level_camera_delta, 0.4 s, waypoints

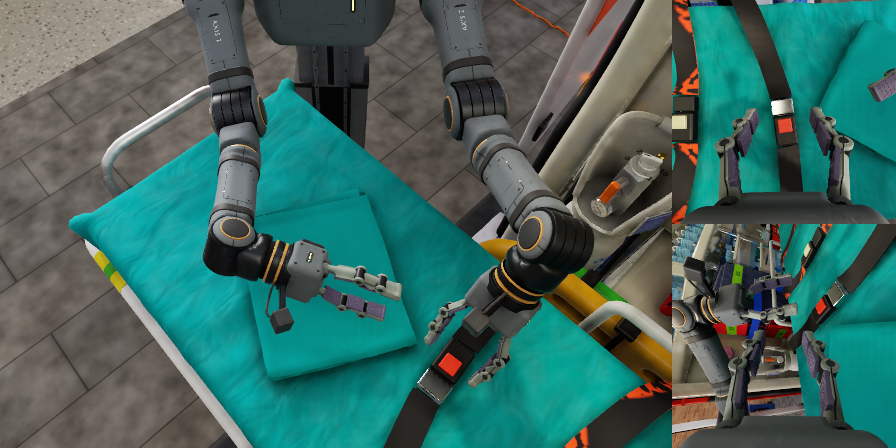R 56 690 264, 93 27 -25, -31 94 -15, 50. L 161 721 193, -38 86 -35, -68 0 74, 69. Camera 1937, -1 87 49, 100 1 0

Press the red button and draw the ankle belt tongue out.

R500531499 L499531499
